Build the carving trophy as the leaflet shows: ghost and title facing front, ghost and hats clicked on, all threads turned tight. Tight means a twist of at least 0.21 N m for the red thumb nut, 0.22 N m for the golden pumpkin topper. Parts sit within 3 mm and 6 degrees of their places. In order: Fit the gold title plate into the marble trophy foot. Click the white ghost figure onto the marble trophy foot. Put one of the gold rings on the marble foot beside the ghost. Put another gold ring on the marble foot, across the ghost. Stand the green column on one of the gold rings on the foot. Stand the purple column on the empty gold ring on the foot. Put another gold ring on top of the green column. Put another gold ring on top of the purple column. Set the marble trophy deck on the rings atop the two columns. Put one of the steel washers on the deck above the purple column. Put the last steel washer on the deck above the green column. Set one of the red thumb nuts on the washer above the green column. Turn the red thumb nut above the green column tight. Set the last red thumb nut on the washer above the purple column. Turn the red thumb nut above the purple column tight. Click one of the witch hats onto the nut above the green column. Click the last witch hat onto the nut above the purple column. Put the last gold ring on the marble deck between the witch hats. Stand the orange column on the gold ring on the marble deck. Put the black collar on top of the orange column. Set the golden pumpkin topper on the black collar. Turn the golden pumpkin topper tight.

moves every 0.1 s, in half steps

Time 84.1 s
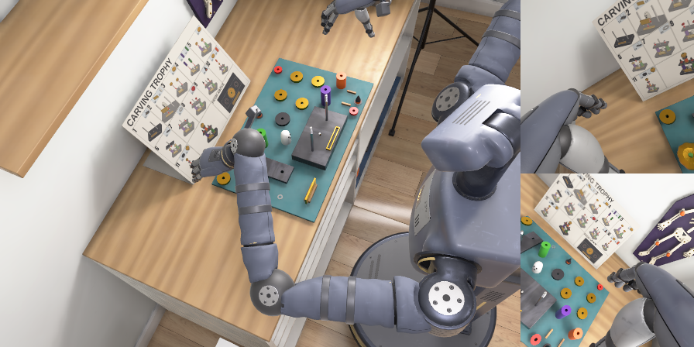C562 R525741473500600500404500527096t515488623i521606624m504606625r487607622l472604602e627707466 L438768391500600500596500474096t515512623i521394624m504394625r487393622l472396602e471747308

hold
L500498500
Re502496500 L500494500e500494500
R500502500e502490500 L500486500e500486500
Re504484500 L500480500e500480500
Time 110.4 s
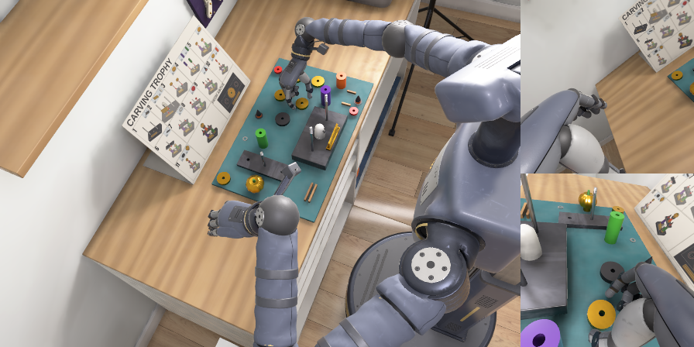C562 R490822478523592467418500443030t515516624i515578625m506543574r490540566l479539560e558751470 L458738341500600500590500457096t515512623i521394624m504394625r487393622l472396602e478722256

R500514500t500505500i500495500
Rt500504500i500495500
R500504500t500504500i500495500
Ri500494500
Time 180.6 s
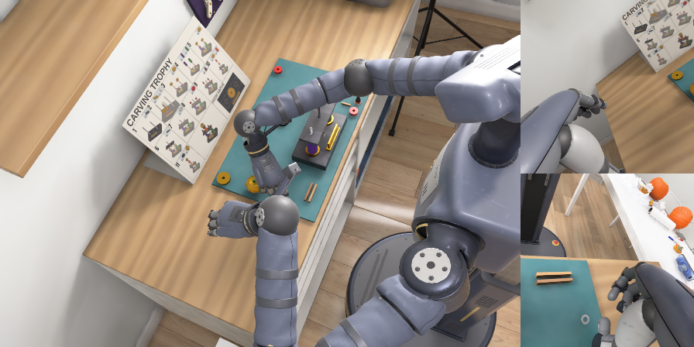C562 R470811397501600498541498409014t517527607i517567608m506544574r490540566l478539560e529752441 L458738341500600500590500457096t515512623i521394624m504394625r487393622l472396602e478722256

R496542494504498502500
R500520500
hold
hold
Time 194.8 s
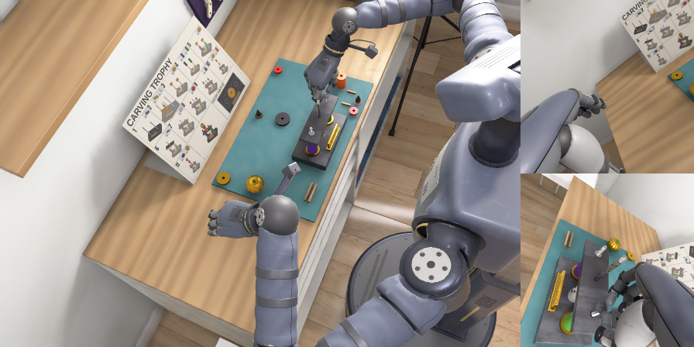C562 R507787457500600500429500429002t518534607i519557608m507543568r490542560l479540555e601734485 L458738341500600500590500457096t515512623i521394624m504394625r487393622l472396602e478722256

R500510500
hold
Rt500501499i500499500
Rt500502499
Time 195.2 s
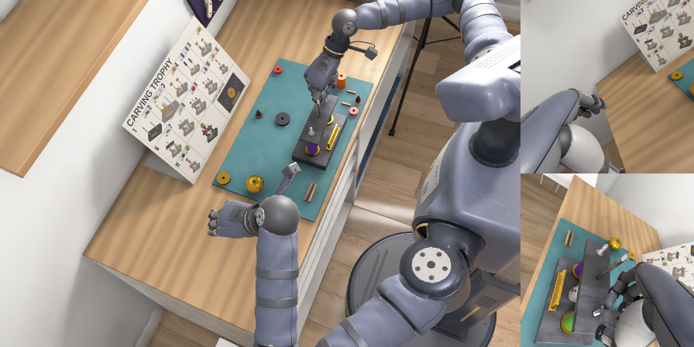C562 R507788457500600500429500429000t518536605i519555606m507543568r490542560l479540555e600735485 L458738341500600500590500457096t515512623i521394624m504394625r487393622l472396602e478722256

Ri500499500
Rt500500502i499503502m499500506r500499505l500499504
hold
Rt500495501i499507501m500500503l500499504
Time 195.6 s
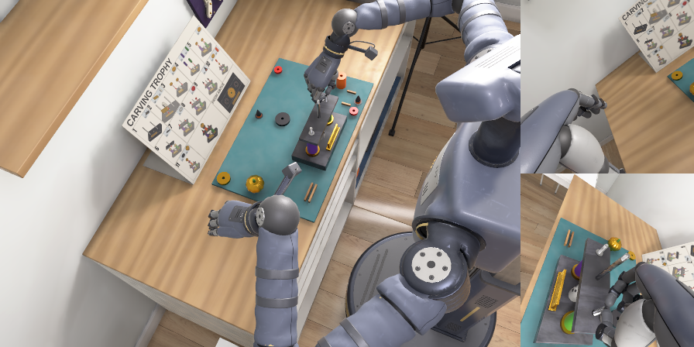C562 R507788457500600500429500429000t518536607i518558608m506543573r490541564l479539558e600735485 L458738341500600500590500457096t515512623i521394624m504394625r487393622l472396602e478722256

Rt499490502i498510500m500500502r500500502
R500498500i499509499
Rt499494501i499505500m500500502
Rt500498499
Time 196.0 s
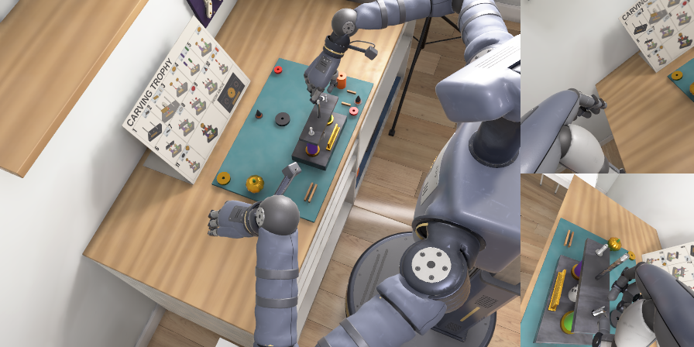C562 R507788457500600500429500429013t517527607i517567608m506543574r490541566l479539559e600735485 L458738341500600500590500457096t515512623i521394624m504394625r487393622l472396602e478722256

hold
hold
R500480500
R500462498
R500460498
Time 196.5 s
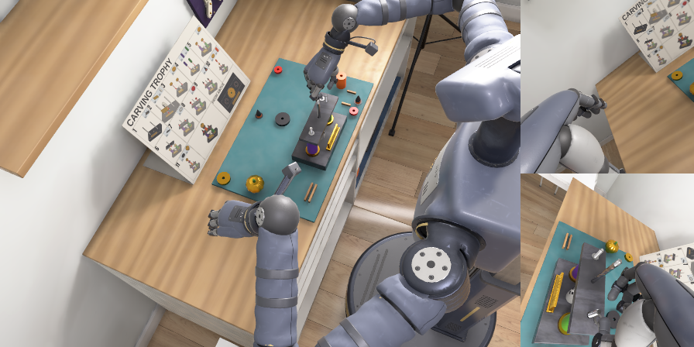C562 R507783457500600500429500429013t517527607i517567608m506543574r490541566l479539559e601733485 L458738341500600500590500457096t515512623i521394624m504394625r487393622l472396602e478722256

R500468500
R500480500
hold
hold
hold
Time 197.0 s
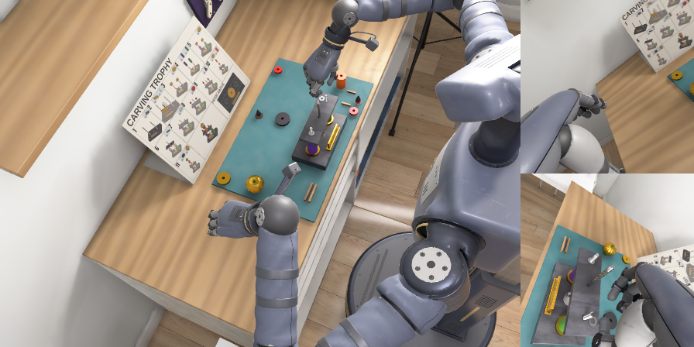C562 R507780457500600500429500429013t517527607i517567608m506543574r490541566l479539559e600732486 L458738341500600500590500457096t515512623i521394624m504394625r487393622l472396602e478722256

R493518508500498500500
R489538513500494500500
R487554513
R489560511
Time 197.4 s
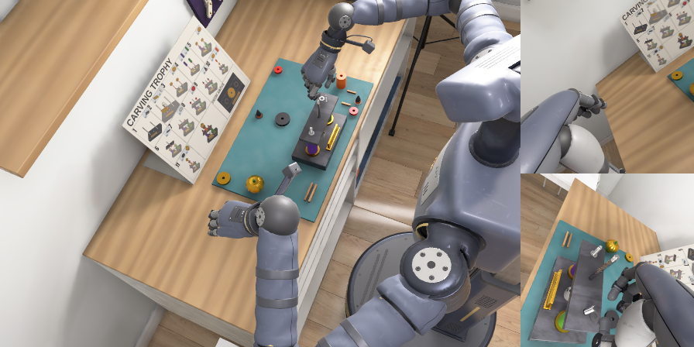C562 R506786459500600500431500427013t517527607i517567608m506543574r490541566l479539559e598735485 L458738341500600500590500457096t515512623i521394624m504394625r487393622l472396602e478722256

R494552506
R500536502t500505500i500495500
R500518500i501495500
Ri501495500
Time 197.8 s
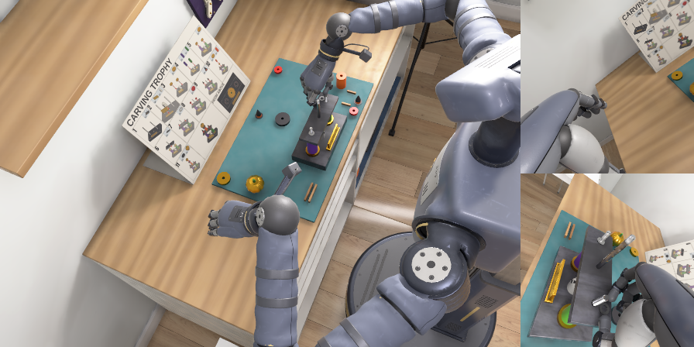C562 R505794460500600500431500427008t517530607i518564608m506543574r490541566l479539559e597739484 L458738341500600500590500457096t515512623i521394624m504394625r487393622l472396602e478722256

Ri500495500
R502504500i500495500
Rt500502499
Rt500503499
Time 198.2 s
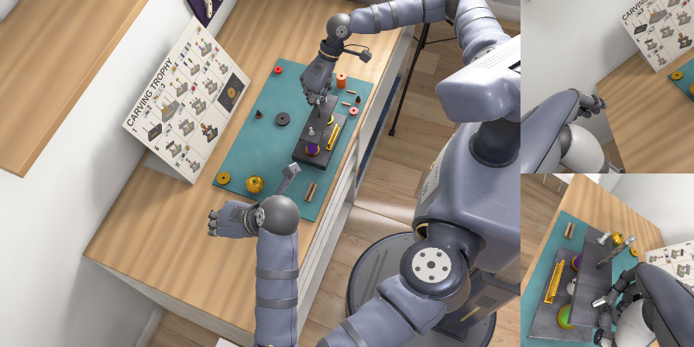C562 R504794459500600500431500427004t517532607i518559608m506543574r490541566l479539559e597739484 L458738341500600500590500457096t515512623i521394624m504394625r487393622l472396602e478722256

Rt500504500
R502504500500498498500t500503500
Rt500501499i500498499m500500499
Rt501502498i501496498m500500497r500500497l500500498
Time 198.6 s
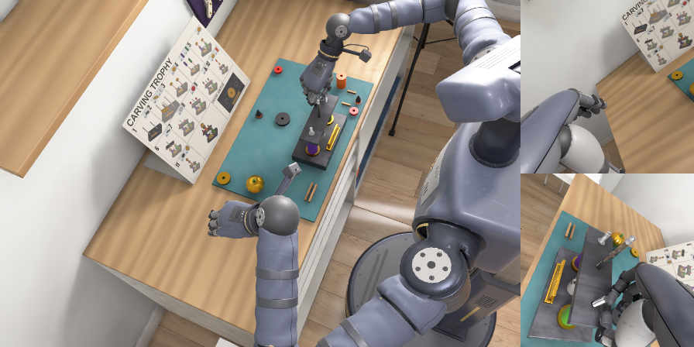C562 R505794459500600500432500427002t517534607i518559608m506543574r490541566l479539559e597739484 L458738341500600500590500457096t515512623i521394624m504394625r487393622l472396602e478722256

R502502500l501500497
R502496502t501503498m500500497
R502490502m500500497r500500497l501501497
R500482500m500500497
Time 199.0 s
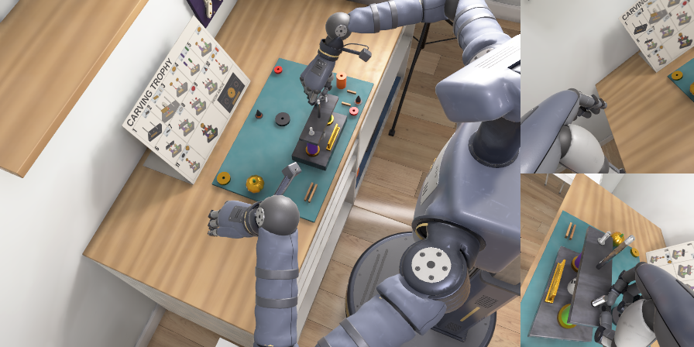C562 R505794460500600500432500427002t518534606i519559607m506543570r490541562l479539556e597738484 L458738341500600500590500457096t515512623i521394624m504394625r487393622l472396602e478722256

R500478498m500500497r500500497l500500498
R500472498m500500497r500500497l500500498
R500466500
R500466502m500501497r499501498l500501499
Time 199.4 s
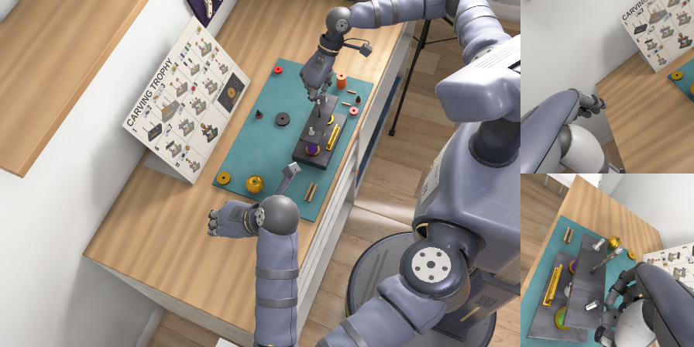C562 R505788459500600500432500427002t518534606i519559607m507543567r490541559l479539553e597737485 L458738341500600500590500457096t515512623i521394624m504394625r487393622l472396602e478722256

R502472500
R500484500
R500494500r500501499l500501499
hold
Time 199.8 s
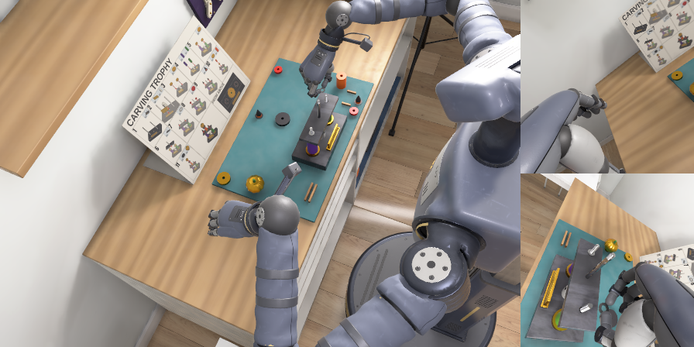C562 R505784459500600500432500427003t518534606i519559607m507544565r490542558l478541553e597736485 L458738341500600500590500457096t515512623i521394624m504394625r487393622l472396602e478722256

hold
R506502494
R513504489
R513506489
